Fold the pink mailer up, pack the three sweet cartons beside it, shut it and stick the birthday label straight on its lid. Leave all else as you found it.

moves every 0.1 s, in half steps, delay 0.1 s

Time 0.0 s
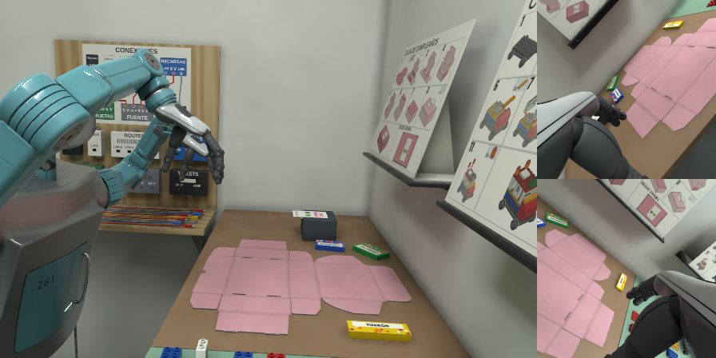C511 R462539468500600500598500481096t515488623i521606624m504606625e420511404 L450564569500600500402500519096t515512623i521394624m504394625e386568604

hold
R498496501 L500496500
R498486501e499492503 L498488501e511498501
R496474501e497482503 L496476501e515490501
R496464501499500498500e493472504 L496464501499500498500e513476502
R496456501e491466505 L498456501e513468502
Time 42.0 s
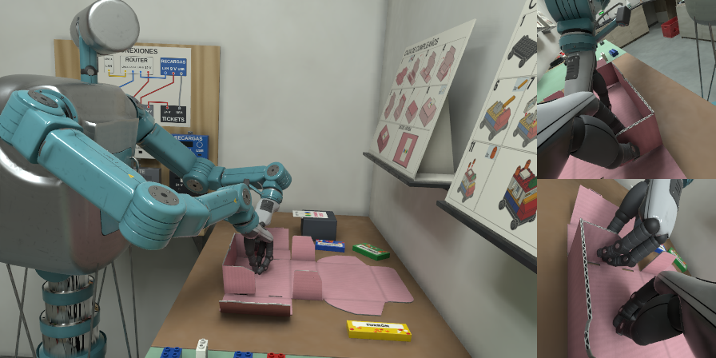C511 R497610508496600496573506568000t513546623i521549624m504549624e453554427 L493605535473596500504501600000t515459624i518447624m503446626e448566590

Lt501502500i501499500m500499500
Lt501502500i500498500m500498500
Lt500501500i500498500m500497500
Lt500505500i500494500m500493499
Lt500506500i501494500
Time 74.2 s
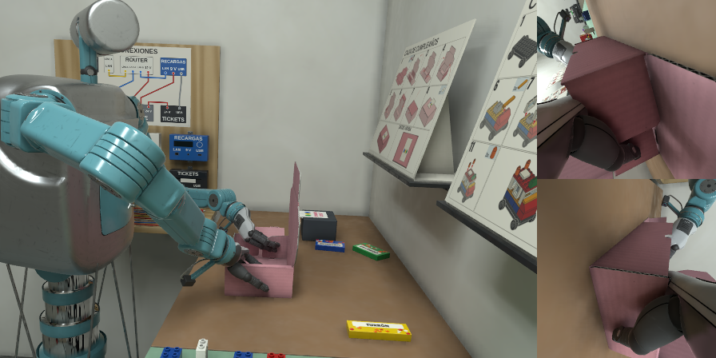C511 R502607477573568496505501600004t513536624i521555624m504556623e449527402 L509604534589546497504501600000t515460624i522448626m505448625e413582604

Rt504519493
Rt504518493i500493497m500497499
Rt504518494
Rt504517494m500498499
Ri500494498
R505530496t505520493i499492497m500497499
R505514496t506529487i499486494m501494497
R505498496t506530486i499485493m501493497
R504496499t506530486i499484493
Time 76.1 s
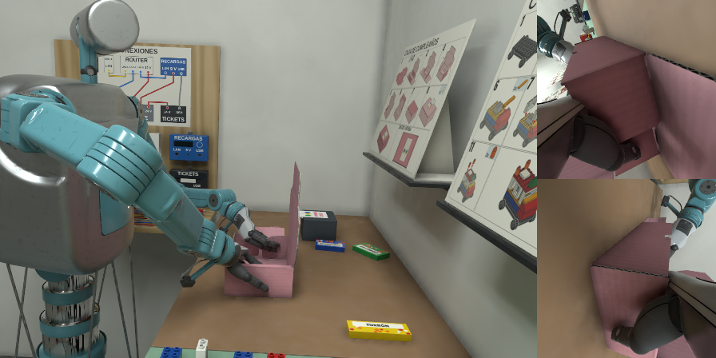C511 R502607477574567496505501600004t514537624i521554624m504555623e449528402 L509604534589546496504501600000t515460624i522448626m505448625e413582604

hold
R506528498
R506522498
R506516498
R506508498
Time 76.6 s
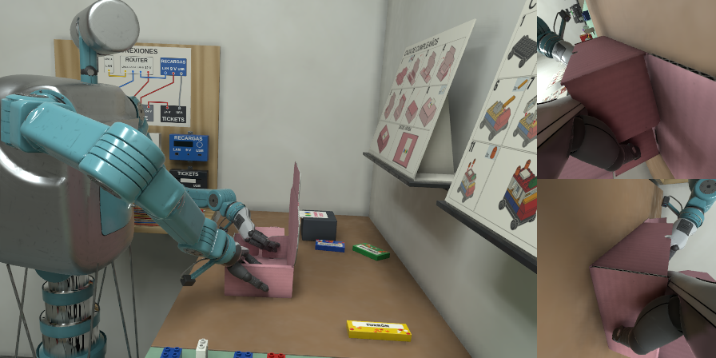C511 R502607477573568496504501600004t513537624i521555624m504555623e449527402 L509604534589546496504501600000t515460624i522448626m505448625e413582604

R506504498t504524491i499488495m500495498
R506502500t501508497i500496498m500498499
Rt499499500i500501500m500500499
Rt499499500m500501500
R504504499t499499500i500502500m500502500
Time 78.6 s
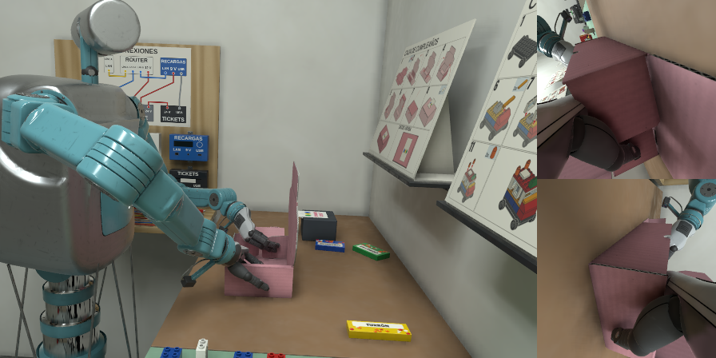C511 R502606477575566497504501600006t515535623i521556624m504557624e448528401 L509604534588548496504500600000t515460624i522448626m505448625e414581604

Rt501503499i500501500m500501501 L502506499501500504500
Rt500502500
Rt500501500i500501500m500502500
Ri500501500
Rt500501500
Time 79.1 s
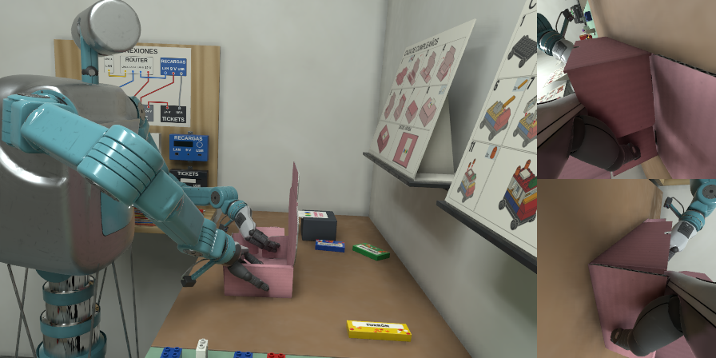C511 R502606477575566497503501600010t514534624i521558625m504559625e448528401 L509604534586550496504500600000t515460624i522448626m505448625e414581604

Rt500501500
hold
hold
Rt500504499i500497500m500499500
Rt501510497i500494498m500497499
Rt502516494i499490496m501495498
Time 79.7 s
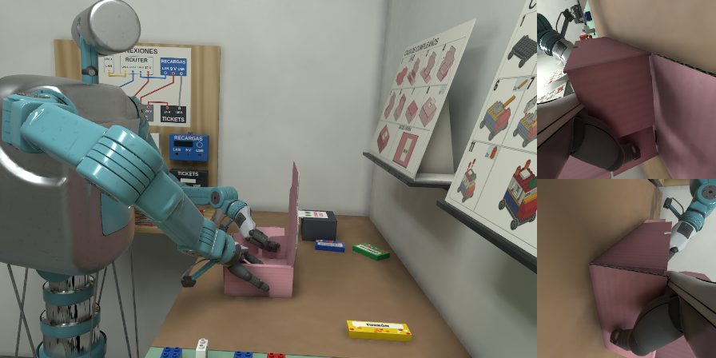C511 R502606477575566498503500600011t514534624i521559625m504559625e448528401 L509604534586550496504500600000t515460624i522448626m505448625e414581604

Rt502517494i499490496
Rm500497499
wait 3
R502508499
R502514499
R502518499
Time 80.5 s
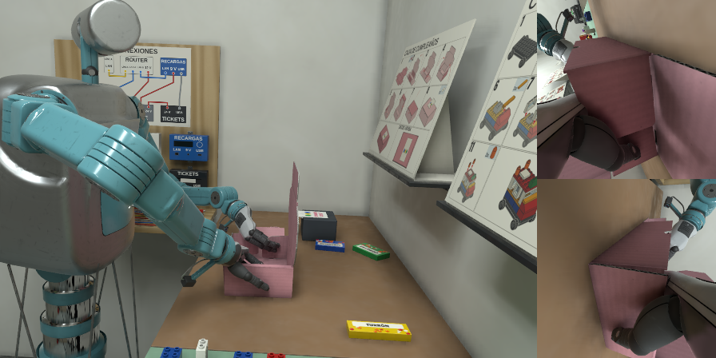C511 R502607477575566497504501600005t514536624i521555624m504556624e448528401 L509604534586550496504500600000t515460624i522448626m505448625e414581604

R502524499
R502526499
Re493524498
hold
hold
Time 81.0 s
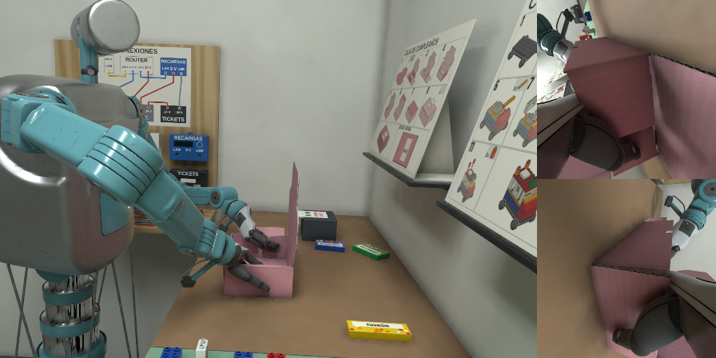C511 R502607477574567496504501600005t512536623i521555624m504556623e449528402 L509604534587550497504500600000t515460624i522448626m505448625e414581604

R503518497
R503512497t503511497i500495499m500499500
R503506495t501504499i500498500
R503498495501496497500t500499500i500500499m500501500
R503478497502496512500t500498500i500501499
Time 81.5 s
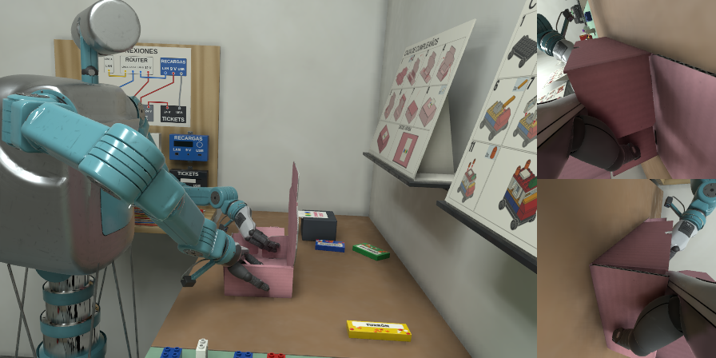C511 R502607477574567497504501600007t513535624i521556624m504557624e448527401 L509604534586550496504500600000t515460624i522448626m505448625e414581604

R502456499504496526500t500498500i500501499m500502499 Lt503476489i498516492m500507496
R501444502503496535500i500501500 Lt501492497i499506498m500502499
R498444501502496539500t500499500 Lt500501500i501500500m500499500
R500446500502498539500 Lt501501500i503499500m500499500
R502448506502500539500t502500500i500504501m500504502 L501502502501500502500i501500500m500500499e499502496
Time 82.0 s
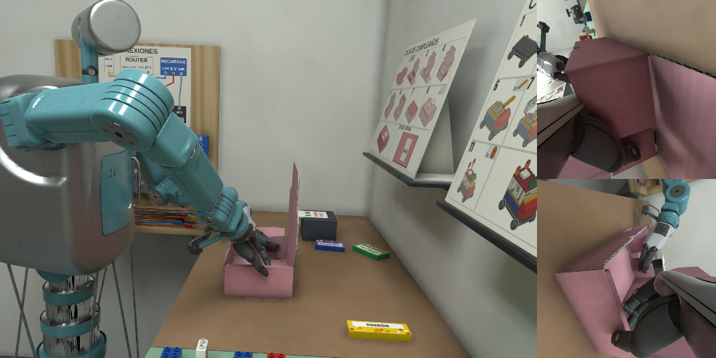C511 R501594476550586500500500600011t513533624i521558624m504559623e452503407 L509604534586550496504500600001t514462624i521447626m505447625e414581604

R500456521504504539500t502499501m500503502e513432553 L494482502499500517500i500499500m500499500e511496501
R499470536505510536500t502502501i500501502m500500502 L486460502497500530500t501502500i500498500m500497500e527488506
R496488554509516535500t501503499i500499500m501500500 L483448506495502537500t500508500i500486501m500490500e537480511
R495502569512520530500t502511497i500493498m501496499 L483450514493502538500t500504500i500496500m500496500e539474517
R496526558511520526500t500501500i500498500m500499500 L490460526491502537500t500506500i500493499m499493500
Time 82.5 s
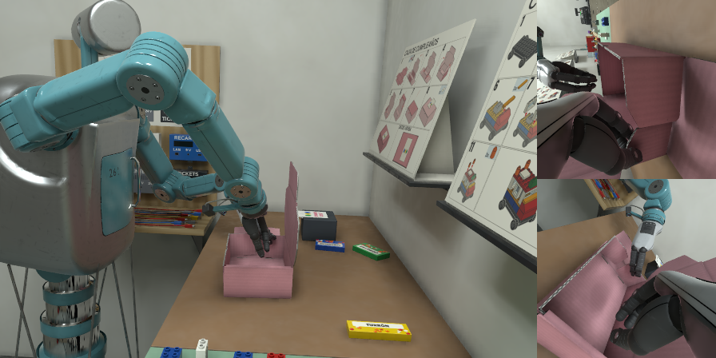C511 R499589488521598503511494599008t515536623i521558625m504560625e457494421 L505595536571570494504504600014t515468624i522438627m505440625e421578606

R496546539507516521500t501506499i500496499m500497499 L496470541486502536500t500502500i500500499m499498500
R496566520504512518500t499496502i500502501m500499501 L500480552484502537500t500504500i500495499m499495500
R499576509503510516500t500501501i500497500m500496500 L503484562482502535500t500502500i500498500m500498500
R499576504502508514500t499501501i500498501 L505488568479504534500t500503500i499496500m500496500
R499566503501508510500t500504500i500496500m500495500 L505488568479504532500t500503500
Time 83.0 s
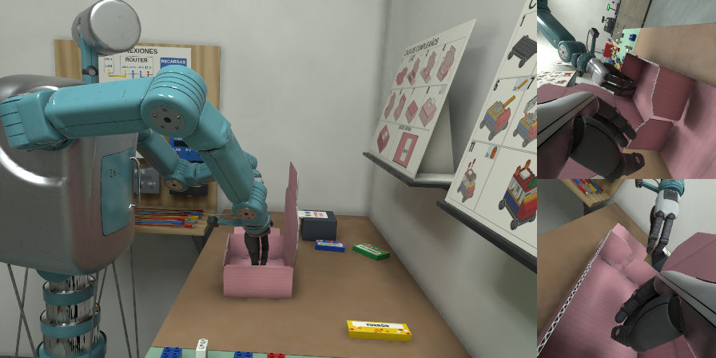C511 R498606494504600505524494597003t515538624i521555625m504556625e462508428 L503590550544587480503521598021t515471624i521435625m504435625e425569615

R498546501t500504500i500496500m500496500 L504490566479502532500
R500528500t500504500i500496500m500496500 L504496566479500532500i500499500
R497522499t500506498i500495498m500498499 L504510564477500533500
Rt502517493i499488495m500495497 L505526561476498531500
Rt503528486i498481490m500491495 L506540559476494529500
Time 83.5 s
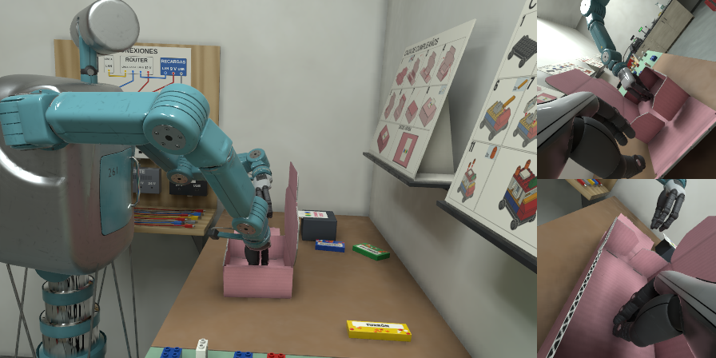C511 R498610494502600505526494596000t515542624i521552625m504551624e463512428 L503591566518590460494541591025t515473624i521433625m504433625e427566617

Rt504531484i498480490m501491495 L505546553477492526500
Rt504529485 L504532532485496518500
Rm501494497 L504512511
hold
hold
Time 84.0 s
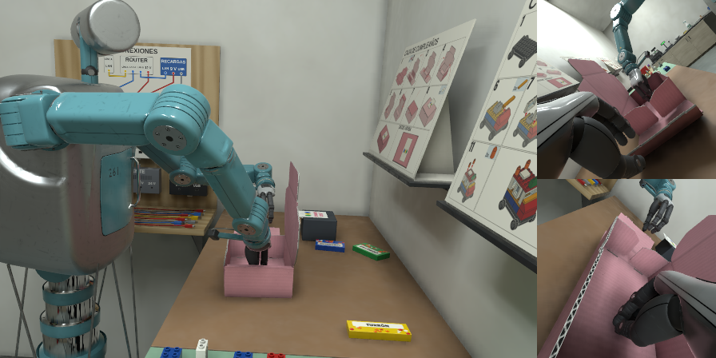C511 R498610494502600506526494596000t514546623i522550625m505549623e463512428 L503597573508586450486551585025t515473624i521433625m504433625e429566615

L496516487502496499500t501498500i500501500
L488530470500494500500t501493499i500504499m500502500
L484534463500494500500t500498500i500501500m500501500
L485530467500496500500t501492498i500506499m500503499
L492520482500498500500t500501500i500500501m500501500
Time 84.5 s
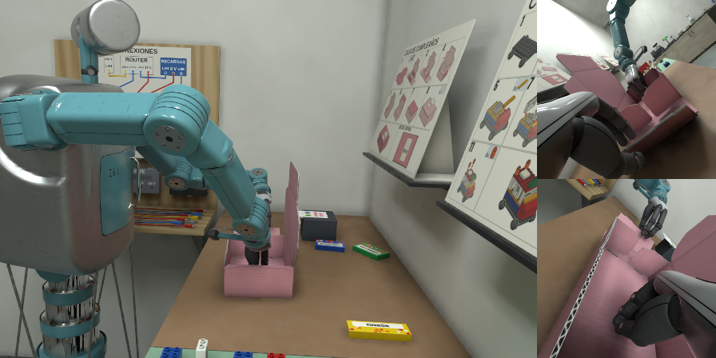C511 R498610494502600506526494596000t514546623i522550625m505548623e463512428 L499603566510587451482550585019t515469624i521436625m504435625e424571614

L498508494t500497500i500502500m500501500
Lt499504502i500498501
Lt500501501i500503500m500502500
Lt500497500i500505500m500504500
Lt500494500i500506500
Li500506500m500504500
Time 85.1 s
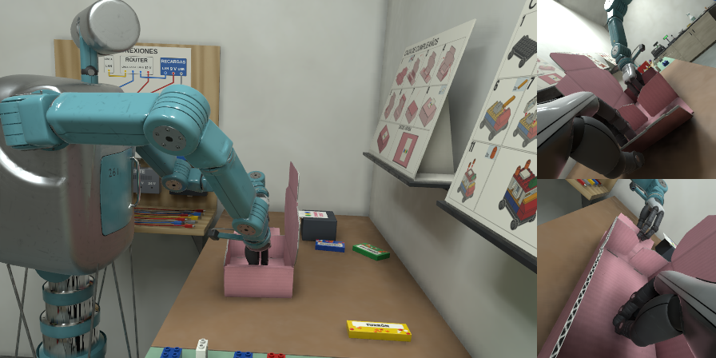C511 R498610494502600506526494596000t514546623i522550625m505548623e463512428 L499604566510587451482550585014t515468624i521440626m504438625e423571614

Lt500496500i500506500m500504500
Lt500495500i500506500m500504501
Lt500495500i500506500m500504501
Lt500499500i500502499m500505500
Lt500501499m500506499
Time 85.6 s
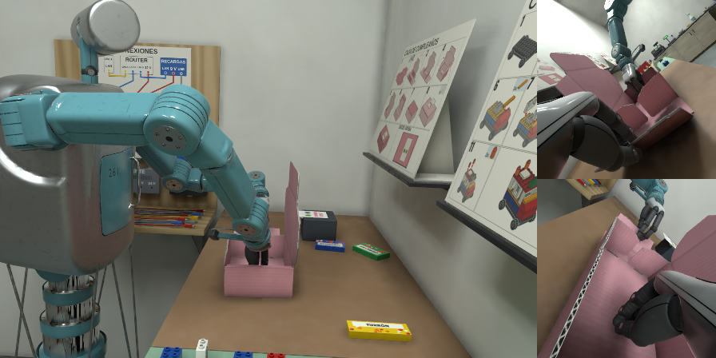C511 R498610494502600506526494596000t514546623i522550625m505548623e463512428 L499604566510587451482550585002t515462625i521447626m504443626e423571614

Lt500491497i500507497m500503498
Lt502478492i499514495m500505497
Lt504467485i498520491m500508495
L503498497t504466484i497522490m501510495
L503478478509500503500i497522489
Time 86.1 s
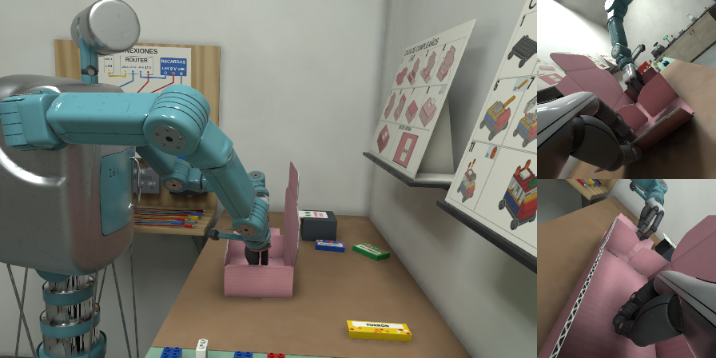C511 R498610494502600506526494596000t514546623i522550625m505548623e463512428 L499604565510586451482550585000t515460624i522448626m504445625e423571613

L505454456518502505500t504468484m501510494
L505444444525506505500
L508446439527508504500i497523488m500511494
L507448437527508504500
L506448435523510505500
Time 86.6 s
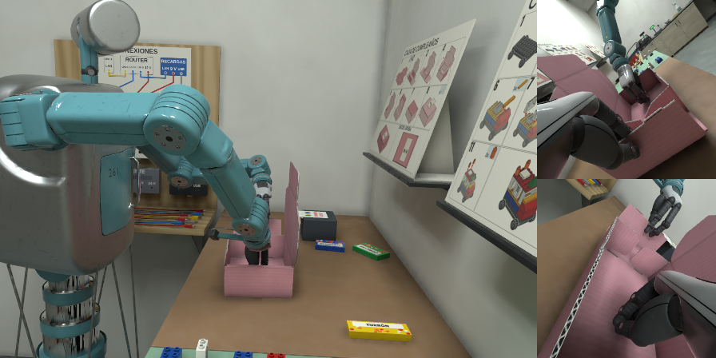C511 R498610494503600505526494596000t514546623i522550625m505548623e463512428 L500592554505595469484532594000t514459624i522448626m504445625e432565613

L505454431516512503500
L504464429507512502500
L506476433501512502500
L506490439498510501500t504477490i497519492m500508496
L505500463t501492498i499507498m500503499
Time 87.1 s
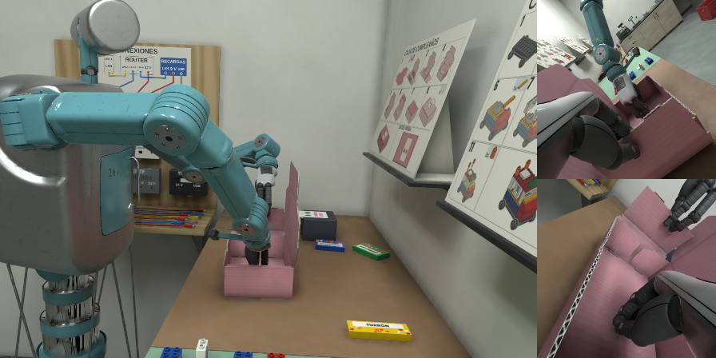C511 R498610494503600506526494596000t514546623i522550625m505548623e463512428 L500580537501598481493520598000t515458624i522447626m504446625e445561604

L502506487496504501500t499501500i499500500m500499500
Lt499502500i499500499
Lt499502500i500497500m500498500
Lt500501499i500499499m500497499
Lm500498500
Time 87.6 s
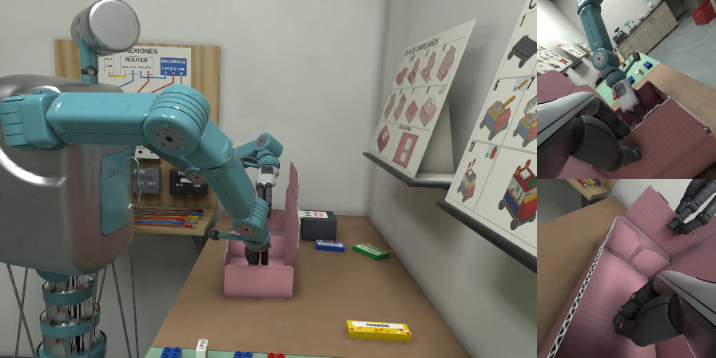C511 R498610494502600506526494596000t514546623i522550625m505548623e463512428 L500580534501598480495520598005t514463625i522443627m504444625e445561603

hold
Li500501499m500501500
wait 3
Lt500498500
L502500499
hold
Li500501500
hold
Lt500497499i499501501
Lt500500499i499497500m500497500
Lt500501499i499496500
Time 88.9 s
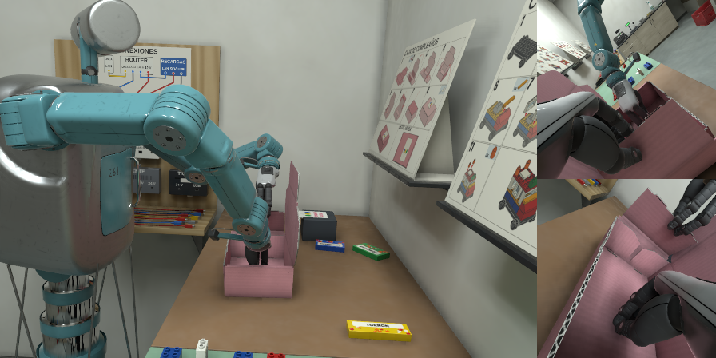C511 R498610494502600506526494596000t514546623i522550625m505548623e463512428 L500580534501598479495521598005t514464624i522443626m504443625e445562603

Lt501502500i499496499
Lt501502501i500498500
L504500505498500501500t501505501i500497500m500497501
L502498527490500501500t501505500m500497500
L500496552481500500500t500504500
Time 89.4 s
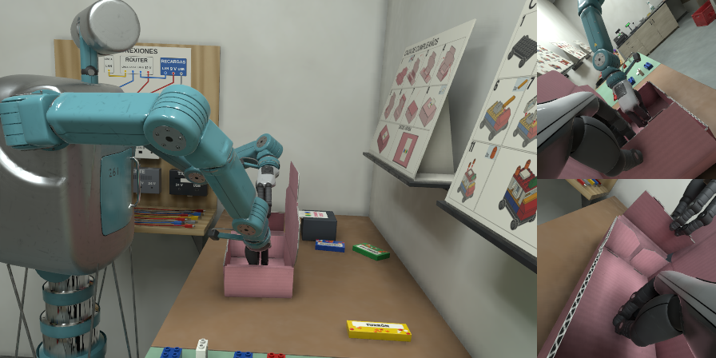C511 R498610494502600506526494596000t514546623i522550625m505548623e463512428 L500580535501597477495523597014t515468625i521439626m504439625e444562604

L500498565477500499500t500505500i500496500m500496500
L499502568474500498500t500502500i500497500m500497500
L497508570472500498500t500504500i500495500m500495500
L496512573470498499500t500501500i500498500m500498500
L498518572468498500500t500505500i500495500m500494500
